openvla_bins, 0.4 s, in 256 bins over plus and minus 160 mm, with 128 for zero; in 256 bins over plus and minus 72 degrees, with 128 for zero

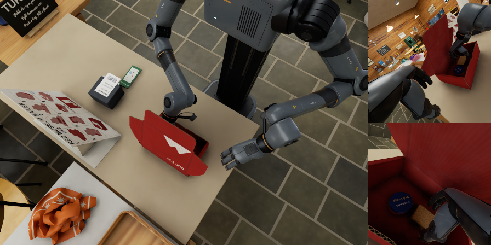R -72 78 1027, 4 35 94, -56 79 -27, 60, tips 16 8 124, 27 85 125, 6 85 125, -16 85 121. L 185 126 850, -13 40 91, 92 -29 26, 54, tips 17 -12 124, 27 -82 125, 6 -82 124, -16 -82 121. Base. Camera 1821, -4 -35 -93

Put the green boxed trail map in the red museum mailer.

137 89 80 128 128 128 163 128 127 128 128 129 128 128 129 128 128 130 128 128 128 128 128 128 128 143 128 128 128 128 128 128 128 128 128 128 128 128 128 128 128
